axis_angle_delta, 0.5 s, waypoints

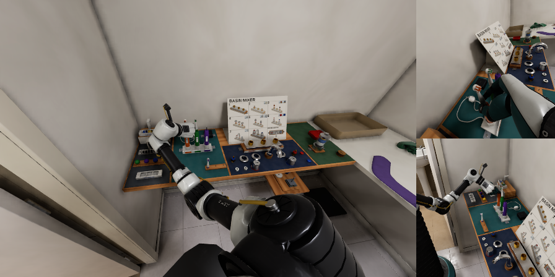R 606 -420 167, 66 -32 -68, -46 -88 -4, 3, tips 16 34 124, 16 58 125, 7 45 63, -10 43 56, -22 42 51. Base. Head -44 39. Camera 64 -63 636, 55 -54 -64, -69 -72 1

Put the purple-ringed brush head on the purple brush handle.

position: 0.0 0.0 0.0; rotation: 0.07 0.89 0.45 0.1; gripper: 0.9; thumb: 0.0 -0.4 0.0; index: -0.1 0.6 0.0; middle: 0.0 0.1 0.4; ring: 0.0 0.0 0.4; little: 0.0 -0.1 0.3
base: 0.0 0.0 0.0
head: 0.2 0.0
